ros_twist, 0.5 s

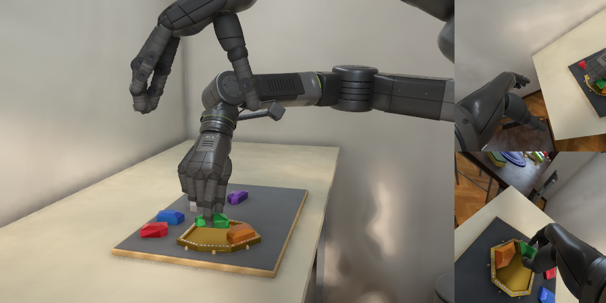R 608 -137 63, 0 0 -100, 19 98 0, 15, tips 15 26 124, 15 68 125, 6 45 63, -10 43 56, -22 42 51. L 585 69 277, 0 0 -100, -100 0 0, 96, tips 15 12 123, 21 -106 124, 4 -106 125, -13 -107 122, -28 -104 102. Camera 493 525 321, 13 -97 -22, -99 -13 -1

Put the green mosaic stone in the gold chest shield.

right_twist: {linear: {x: -0.004, y: 0.018, z: -0.008}, angular: {x: 0.00, y: 0.00, z: 0.20}}
right_gripper: {position: 0.000}
right_thumb: {thumb_x: 0.000, thumb_y: 0.000, thumb_z: 0.000}
right_index: {index_x: 0.000, index_y: 0.000, index_z: 0.000}
right_middle: {middle_x: 0.000, middle_y: 0.000, middle_z: 0.000}
right_ring: {ring_x: 0.000, ring_y: 0.000, ring_z: 0.000}
right_little: {little_x: 0.000, little_y: 0.000, little_z: 0.000}
left_twist: {linear: {x: 0.001, y: 0.001, z: 0.000}, angular: {x: 0.00, y: 0.00, z: 0.00}}
left_gripper: {position: 0.096}
left_thumb: {thumb_x: 0.000, thumb_y: 0.000, thumb_z: 0.000}
left_index: {index_x: 0.000, index_y: 0.000, index_z: 0.000}
left_middle: {middle_x: 0.000, middle_y: 0.000, middle_z: 0.000}
left_ring: {ring_x: 0.000, ring_y: 0.000, ring_z: 0.000}
left_little: {little_x: 0.000, little_y: 0.000, little_z: 0.000}
